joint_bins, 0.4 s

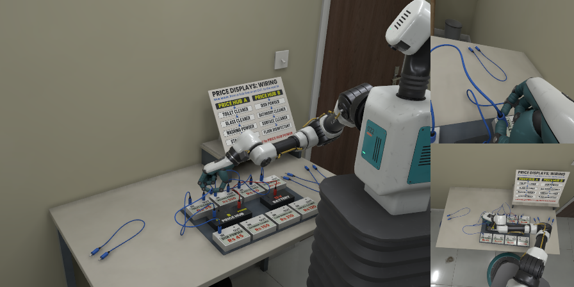R joints -21 52 121 24 -48 52, 414 -371 132, 19 19 -96, 96 -26 13, 2, tips 18 34 106, 18 58 108, 7 45 63, -10 43 56, -22 42 51. Torso joints 430. Base. Camera 691 834 899, -21 -88 -42, -97 23 2

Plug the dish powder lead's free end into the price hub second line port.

129 127 128 128 127 126 0 128 128 128 128 128 128 128 128 128 128 128 128 128 128 128 128 111 113 97
